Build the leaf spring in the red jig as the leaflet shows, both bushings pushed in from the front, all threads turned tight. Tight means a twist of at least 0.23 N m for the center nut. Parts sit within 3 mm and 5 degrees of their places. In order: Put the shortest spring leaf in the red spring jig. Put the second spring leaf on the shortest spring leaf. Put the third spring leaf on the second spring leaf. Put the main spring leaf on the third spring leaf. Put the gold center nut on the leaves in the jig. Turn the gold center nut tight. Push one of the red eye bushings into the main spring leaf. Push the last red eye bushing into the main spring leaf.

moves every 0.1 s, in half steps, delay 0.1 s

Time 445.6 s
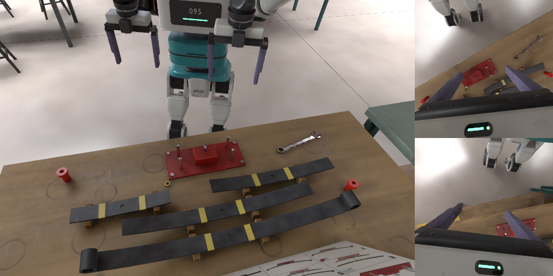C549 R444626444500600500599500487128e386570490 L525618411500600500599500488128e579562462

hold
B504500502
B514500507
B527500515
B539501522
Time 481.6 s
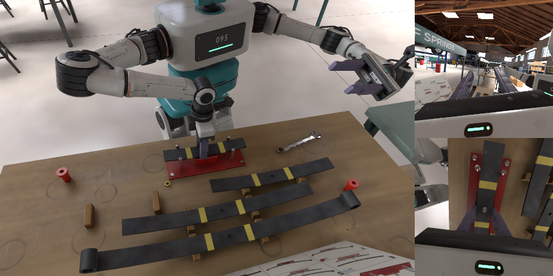C549 R502675384500600500523500403044e432585368 L585589376412475460467472590062e627616475

hold
hold
hold
hold
R500480500
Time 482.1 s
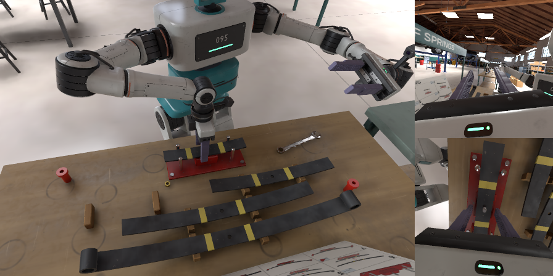C549 R502675384500600500523500403066e432585368 L585589376412475460467472590062e627616475

R500458500
R510446496
R524446492
R552464482
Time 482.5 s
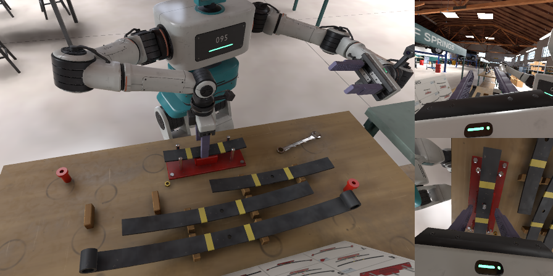C549 R503667384501600500523499403066e431582369 L585589376412475460467472590062e627616475

R581486471e578480489
R596500466
R600504464
R602506463
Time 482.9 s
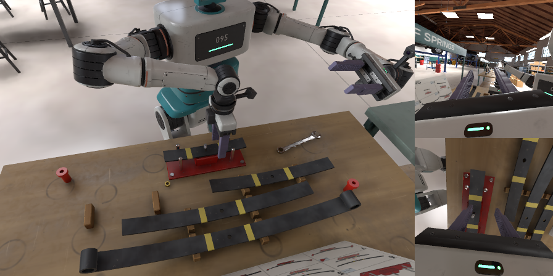C549 R518662378500600500523500403066e446579368 L585589376412475460467472590062e627616475

R602506463
R602506463
R602508463499502498500
R597514463
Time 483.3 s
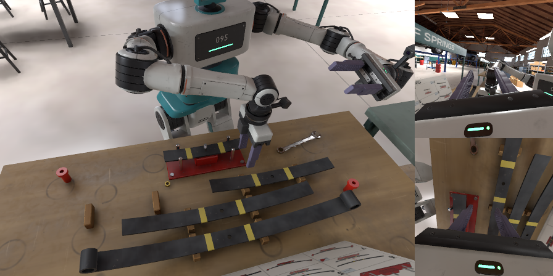C549 R541663370499600501523501403066e467582367 L585589376412475460467472590062e627616475

R586520468
R561526476
R534528486
R515520490
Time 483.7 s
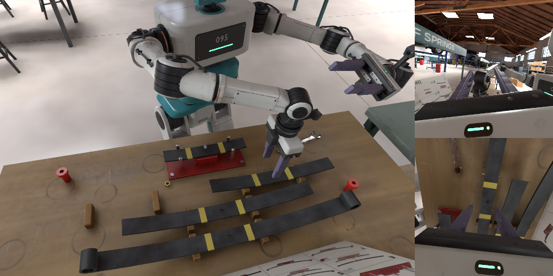C549 R559667363499600501522501402066e485589371 L585589376412475460467472590062e627616475

R507510496
hold
hold
R501500497
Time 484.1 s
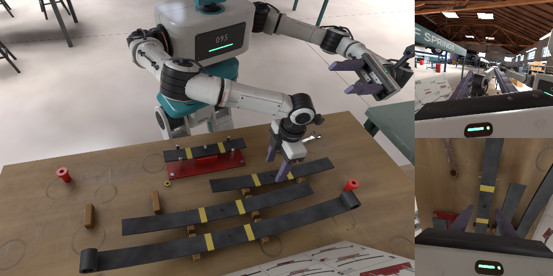C549 R561670362500600500522500402066e488591372 L585589376412475460467472590062e627616475

hold
R500500500
hold
hold
R501516502500498500500e504500502
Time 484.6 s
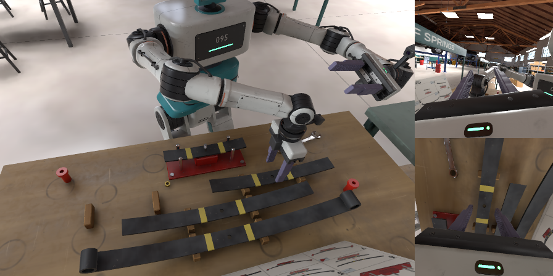C549 R561670362500600500522500402066e488591372 L585589376412475460467472590062e627616475

R503532501
R503534501
R503532501
R501528502
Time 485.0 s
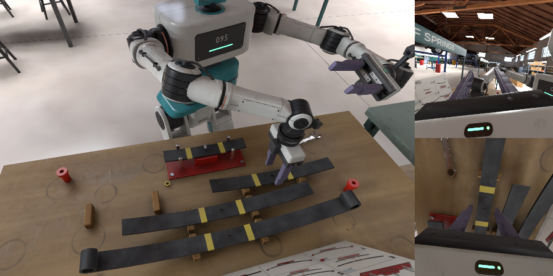C549 R561675362500600500523500403066e489592372 L585589376412475460467472590062e627616475

R500522500
R500512500
R500506500
hold
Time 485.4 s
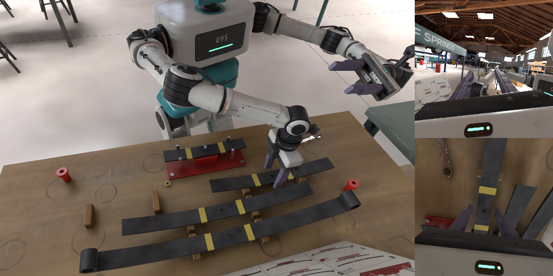C549 R562680362500600500523500403066e489595372 L585589376412475460467472590062e627616475

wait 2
R500500500500500500460
R500500500500500500460
R500500500500500500460
hold
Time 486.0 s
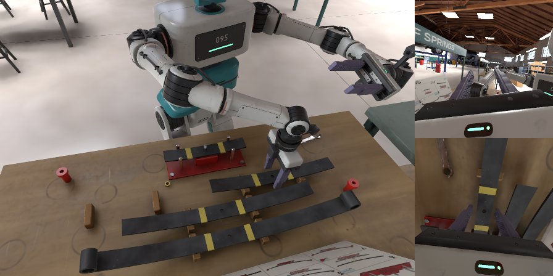C549 R562681362500600500523500403062e489595372 L585589376412475460467472590062e627616475

R500500500500500500460
R499500503500500500490
R499500503500500500490
R499500503500500500490
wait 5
R497478502
R493454504
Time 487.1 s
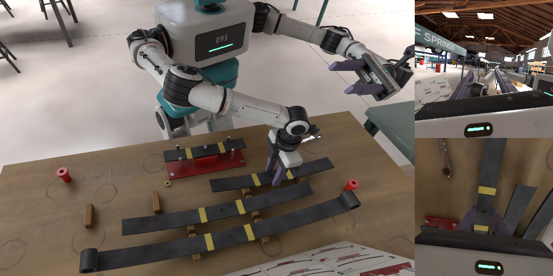C549 R562681362500600500523500403045e489595372 L585589376412475460467472590062e627616475

R483428506
R466414514
R444418521
R428430528 L498500501
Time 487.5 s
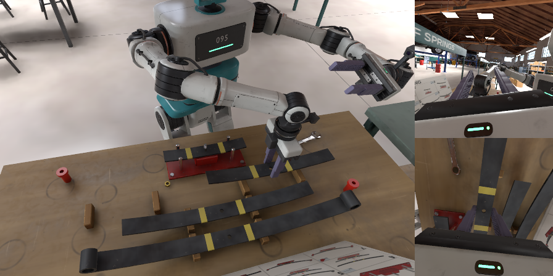C549 R557668364500600500523499403045e483587371 L585589376412475460467472590062e627616475

R415446534
R407458537e411464494
R404472539e411472497
R401484538e413482500
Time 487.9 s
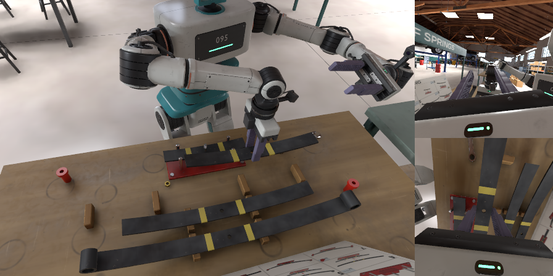C549 R539657371501600499523499403045e464578368 L585589376412475460467472590062e627616475

R399492539e412492503
R402498540e412500506
R409508536e423506508
R422518530e434512508
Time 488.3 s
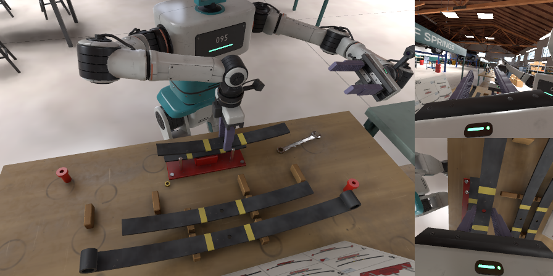C549 R518656380501600499523499403045e444576369 L585589376412475460467472590062e627616475

R449526520e459516502
R474528511e483514499
R489518505e494508499
R497504502e500502500
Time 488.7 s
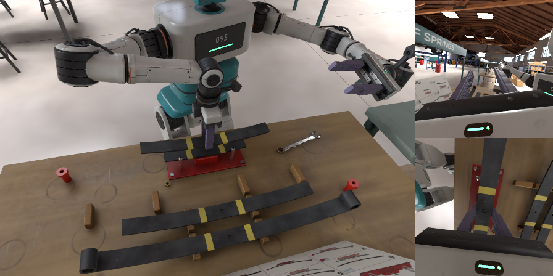C549 R506662385501600500523500403045e433580370 L585589376412475460467472590062e627616475

R498496501e501498502
R498496501e501498502
hold
hold
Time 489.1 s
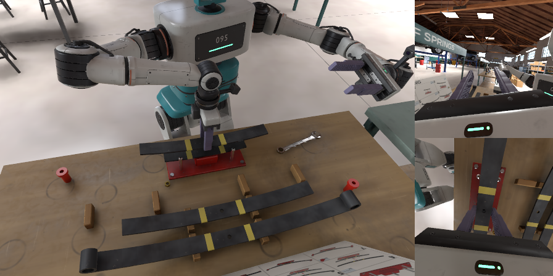C549 R505664385500600500523500403045e433580369 L585589376412475460467472590062e627616475

hold
R500496500
R500502500
R500506500
R500506500
R501504502
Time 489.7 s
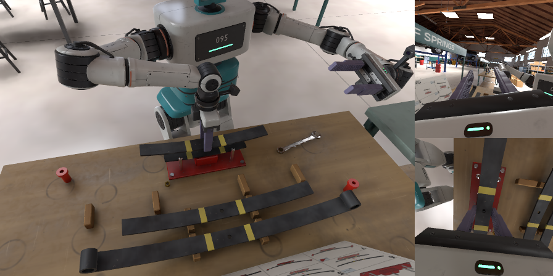C549 R505665385500600500523500403045e433581369 L585589376412475460467472590062e627616475

R501504502
R500504500
R500504500
R500504500
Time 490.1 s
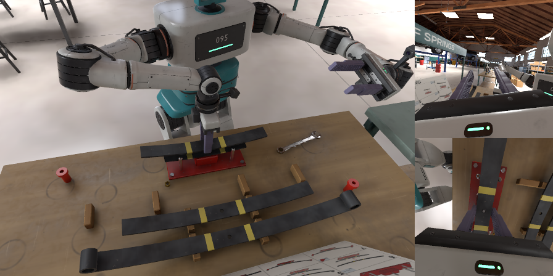C549 R505667385500600500523500403045e434582369 L585589376412475460467472590062e627616475

R500506500
R500506500
R501504502
R501504502
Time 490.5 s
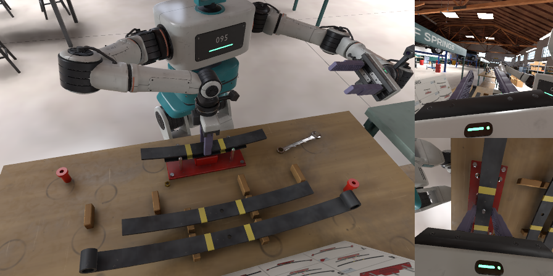C549 R505670385500600500523500403045e434583368 L585589376412475460467472590062e627616475

R500506500
R498506501
R498504501
R500502500
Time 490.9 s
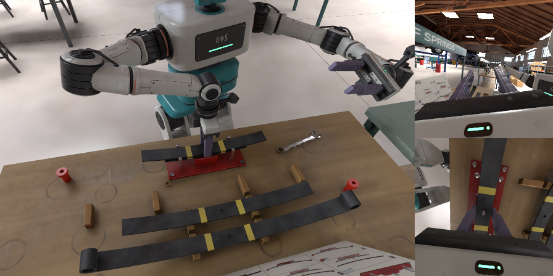C549 R505672385500600500523500403045e435584368 L585589376412475460467472590062e627616475

R500502500
hold
R501498502
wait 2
R500494500
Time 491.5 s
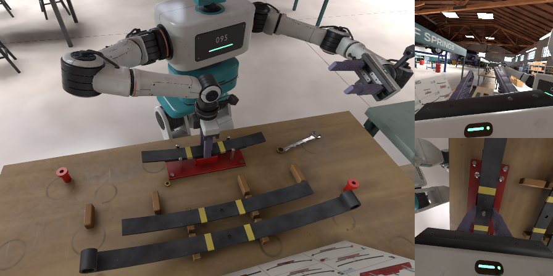C549 R505673385500600500523500403044e435584367 L585589376412475460467472590062e627616475

hold
hold
hold
R500500500500500500521
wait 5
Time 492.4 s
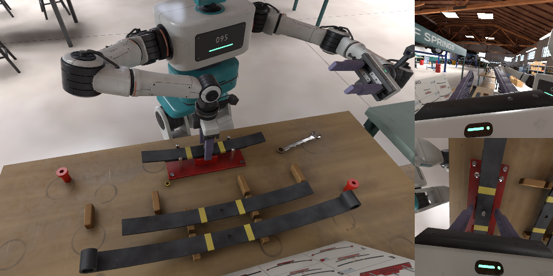C549 R505673385500600500523500403066e435584367 L585589376412475460467472590062e627616475

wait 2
R500480500
R500460500
R501448494
R504446481
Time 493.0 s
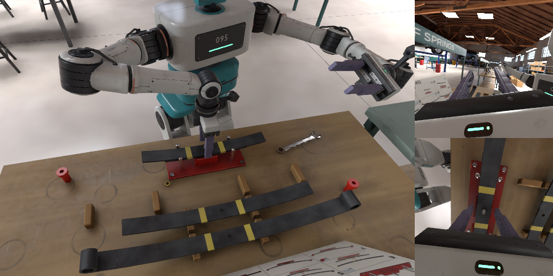C549 R505669385500600500523500403066e434583368 L585589376412475460467472590062e627616475

R511460453
R517474426e507496500
R521488409e514500496
R523498405e521506492
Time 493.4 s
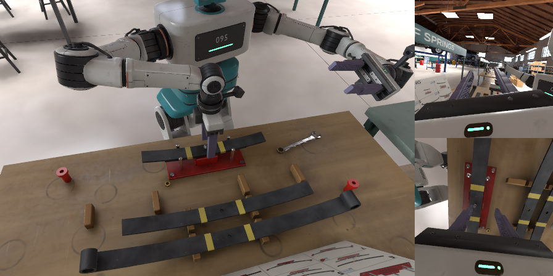C549 R507660375500600500523500403066e433581369 L585589376412475460467472590062e627616475

R522504404e527510490
R521508402e531512490
R522512404e538514488
R523514405
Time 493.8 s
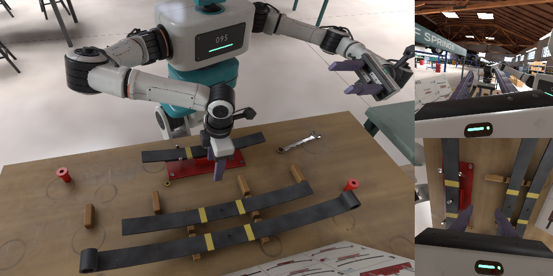C549 R512660353500600501523501403066e439583367 L585589376412475460467472590062e627616475

R520522415
R517532428
R513534452
R507532477
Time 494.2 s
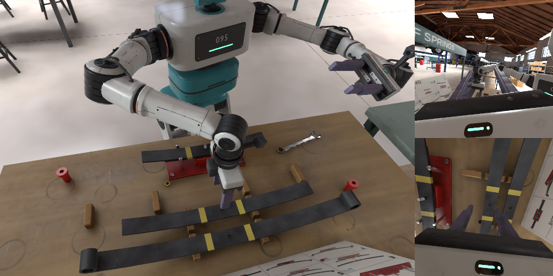C549 R516665335500600501523501403066e448588364 L585589376412475460467472590062e627616475

R504522491
R502510496
R501502497
R500502500500500500500
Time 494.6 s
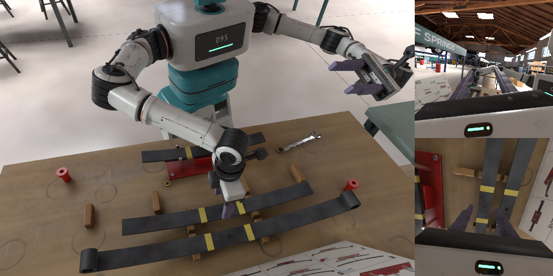C549 R517670332500600500523500403066e450590364 L585589376412475460467472590062e627616475

R500500500
hold
hold
R500500500
hold
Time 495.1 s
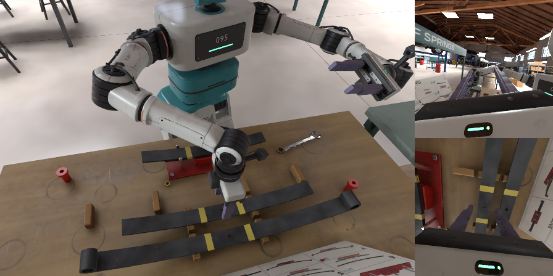C549 R517670331500600500523500403066e450590364 L585589376412475460467472590062e627616475

hold
R500518500
R503534501
R503538501
R501532502
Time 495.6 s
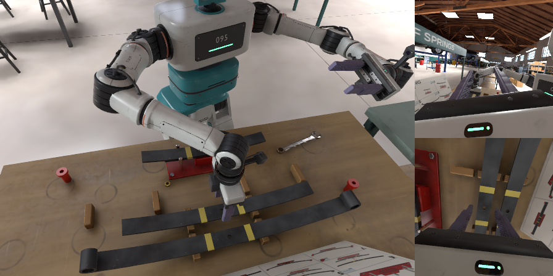C549 R517674331500600500523500403066e451592363 L585589376412475460467472590062e627616475

R500528500
R498524501
R500514500
R500506500
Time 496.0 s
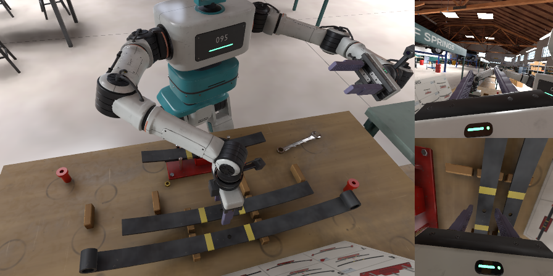C549 R517680332500600500523500403066e451595363 L585589376412475460467472590062e627616475

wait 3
R500500500500500500460
R500500500500500500460
R500500500500500500460
hold
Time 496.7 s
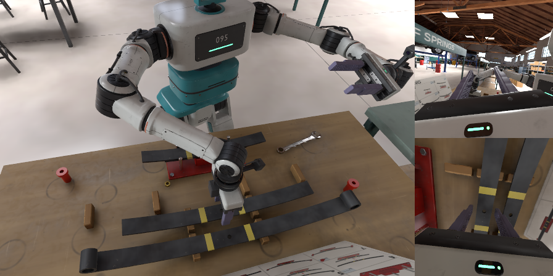C549 R517681332500600500523500403066e452595363 L585589376412475460467472590062e627616475

R500500500500500500460
R500500500500500500490
R500500500500500500490
R500500500500500500490
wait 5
R499478506
R497458514e489476505
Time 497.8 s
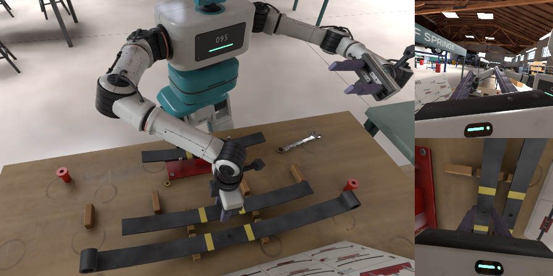C549 R517681331500600500523500403045e451595363 L585589376412475460467472590062e627616475

R496442531e479462508
R488434557
R483444579
R479458591
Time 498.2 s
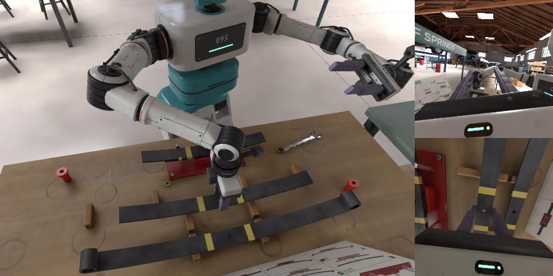C549 R516672339500600500522500403045e446589364 L585589375412475460467472590062e627616475

R478466596
R478466596
R479466598e471476514
R478468596e478476514
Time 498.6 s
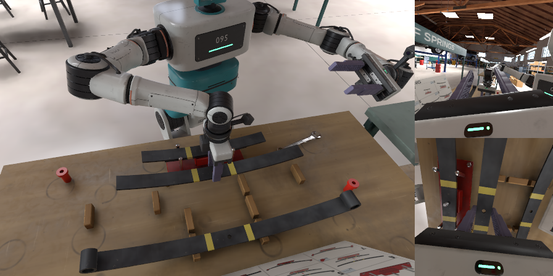C549 R511665359500600499522499402045e437585367 L585589375412475460467472590062e627616475

R478472594e484480512
R480482585e492484510
R487496562e498492504
R493508538e500500500
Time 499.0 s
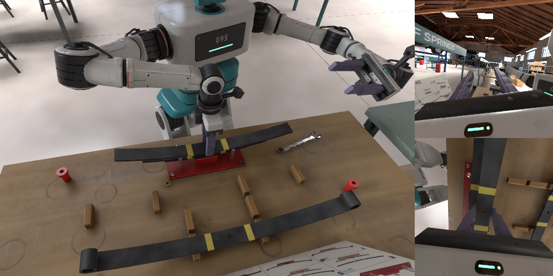C549 R506661380500600499522499403045e433580369 L585589376412475460467472590062e627616475

R496508517e502504499
R499500506e503500501
Re501496502
R501492502
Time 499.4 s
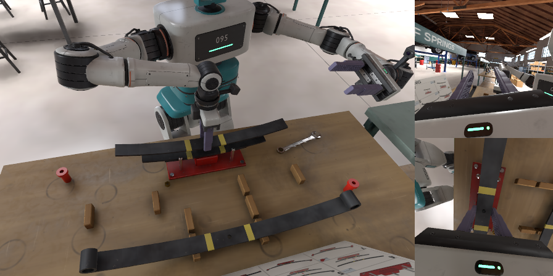C549 R505664385500600500523500403045e433581369 L585589375412475460467472590062e627616475

hold
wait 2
R501496502
R501500502
R501502502
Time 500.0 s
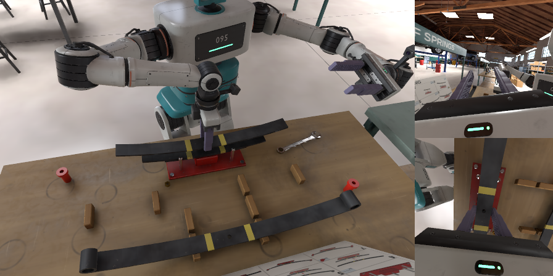C549 R505664385500600500523500403045e433581369 L585589376412475460467472590062e627616475

R501502502
R501502502
R500502500
R500504500
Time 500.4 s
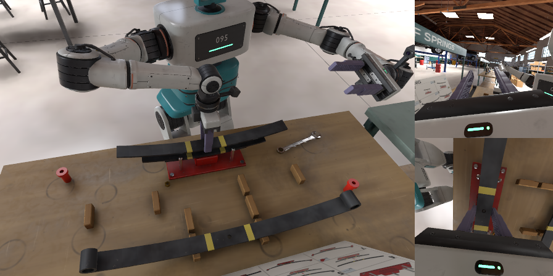C549 R505666385500600500523500403045e434582369 L585589375412475460467472590062e627616475

R500504500
R501502502
R501502502
R500502500
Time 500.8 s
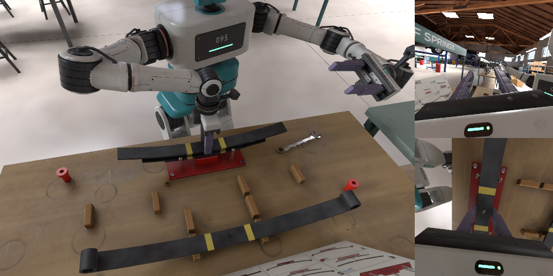C549 R505669385500600500523500403045e434583368 L585589375412475460467472590062e627616475

R500502500
R498502501
R499502503
R501500502
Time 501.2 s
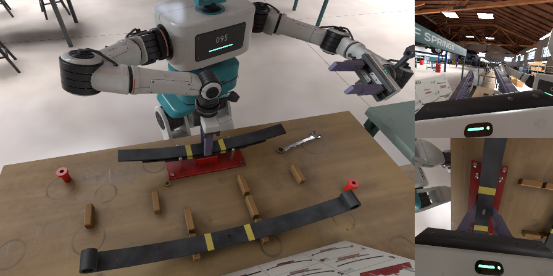C549 R505671385500600500523500403045e435584368 L585589375412475460467472590062e627616475

R500500500
R500498500
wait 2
R500502500501500502521
hold
